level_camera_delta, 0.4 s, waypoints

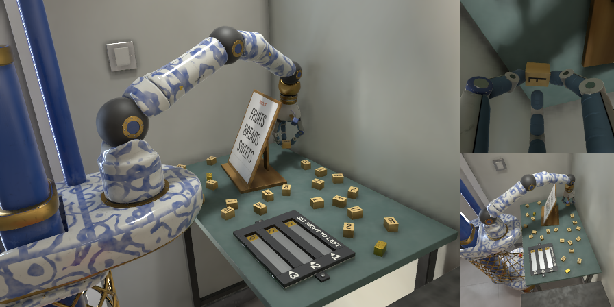R 167 450 1246, -6 98 16, -92 -12 38, 28, tips 0 -24 147, 19 14 147, -16 9 144. Base. Camera 523, -3 36 93, 100 8 0

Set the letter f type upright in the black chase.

R536498408495557511485t500505498i496492498m500500500
